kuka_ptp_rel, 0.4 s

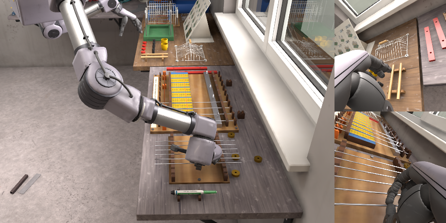R joints -14 51 68 113 -51 -80, 318 -520 13, 5 23 -97, 84 51 16, 0, tips 15 39 109, 21 51 110, 5 43 74, -11 40 66, -27 37 59. L joints 1 27 112 23 -75 10, 487 386 190, 0 0 -100, -100 0 0, 96, tips 15 12 123, 26 -105 124, 5 -106 125, -16 -106 122, -40 -102 103. Torso joints 571. Base. Camera -185 -1173 743, 42 73 -53, 86 -50 -1

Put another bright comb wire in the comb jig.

R: PTP_REL {A1 -8.45, A2 8.80, A3 10.52, A4 7.59, A5 6.36, A6 4.26}
R: SET_thumb({thumb_x 0.8, thumb_y 2.2, thumb_z -1.3})
R: SET_index({index_x 0.6, index_y -2.7, index_z -2.3})
R: SET_middle({middle_x 0.0, middle_y 0.0, middle_z -3.1})
R: SET_ring({ring_x 0.1, ring_y 0.2, ring_z -2.7})
R: SET_little({little_x 0.3, little_y -0.1, little_z -1.4})
